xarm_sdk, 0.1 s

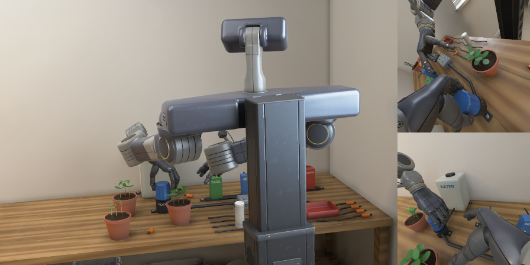R 539 36 139, 5 71 -70, 100 -7 0, 96, tips 15 -12 123, 23 106 124, 6 106 125, -9 40 66, -21 39 59. L 602 183 93, 4 8 -100, 43 90 9, 51, tips 15 -13 125, 21 -79 126, 4 -79 126, -13 -81 121, -27 -81 110. Base. Camera -1425 520 754, 95 -23 -21, -25 -97 -5
right.set_servo_cartesian([538.6, 35.8, 139.1, 179.9, -45.8, 85.9])
right.set_gripper_position(850)
right.move_thumb(15.1, -12.3, 123.0)
right.move_index(23.2, 105.5, 124.3)
right.move_middle(5.9, 106.3, 125.3)
right.move_ring(-9.5, 40.1, 65.7)
right.move_little(-21.1, 39.4, 59.4)
left.set_servo_cartesian([602.4, 183.0, 93.1, 174.9, -0.1, 154.5])
left.set_gripper_position(454)
left.move_thumb(14.6, -12.7, 124.7)
left.move_index(20.9, -79.1, 125.7)
left.move_middle(3.7, -78.9, 125.6)
left.move_ring(-12.7, -81.4, 121.1)
left.move_little(-27.3, -80.6, 109.8)
base.move(0.0, 0.0, 0.0)

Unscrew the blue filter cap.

right.set_servo_cartesian([538.4, 36.0, 139.3, 179.8, -45.8, 85.9])
right.move_thumb(14.9, -12.0, 123.1)
right.move_index(23.1, 105.6, 124.3)
right.move_little(-21.0, 39.4, 59.4)
left.set_servo_cartesian([602.9, 183.4, 93.2, 175.0, -0.2, 157.7])
left.set_gripper_position(437)
left.move_thumb(15.2, -15.8, 124.6)
left.move_index(20.9, -77.3, 125.1)
left.move_middle(3.7, -77.5, 125.1)
left.move_ring(-12.7, -76.3, 121.1)
left.move_little(-27.3, -79.4, 109.2)
base.move(-0.1, -0.1, 0.0)
